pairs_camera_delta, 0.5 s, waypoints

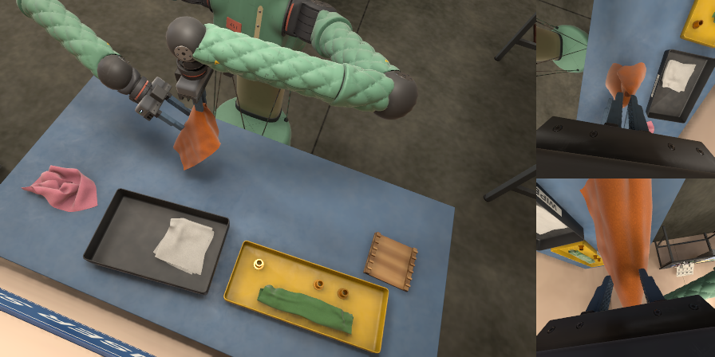R -247 -173 975, 73 50 45, 27 -83 49, 46. L -178 -196 886, -5 45 89, -28 85 -44, 11. Base. Camera 1089, 9 -44 -89

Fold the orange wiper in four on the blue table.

R: position x=-18 y=-10 z=-5 | L: position x=+0 y=+0 z=+0 grip=-5 | base forward=+0 left=+0 turn_left=+0.0
